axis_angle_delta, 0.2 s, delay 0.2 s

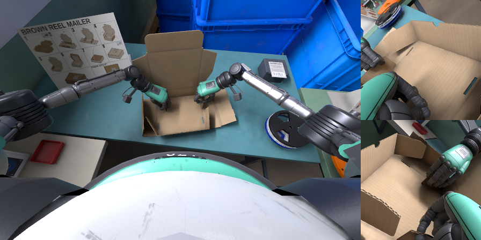R 451 -102 45, -1 13 -99, -9 99 13, 0, tips 17 34 107, 20 48 107, 6 45 63, -10 42 56, -22 42 51. L 428 97 34, 0 0 -100, 22 98 0, 0, tips 13 -57 118, 21 -46 122, 2 -63 127, -13 -55 121, -27 -54 109. Base. Head 0 63. Camera 69 0 626, 44 0 -90, 0 -100 0

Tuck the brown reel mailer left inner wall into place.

right position: -2.4 -0.9 -0.3; rotation: 0.02 0.07 -1.00 7.5; thumb: 0.3 1.8 -1.4; index: 0.5 -2.0 -1.9; middle: 0.0 -0.1 0.1; ring: 0.0 0.0 0.0; little: 0.0 0.0 0.0
left position: 0.3 -1.2 -0.2; rotation: 0.03 0.06 -1.00 6.3; thumb: 0.3 0.6 0.3; index: 0.0 -0.4 0.2; middle: 0.2 0.9 -0.3; ring: 0.0 -0.1 0.0; little: 0.0 0.0 0.0
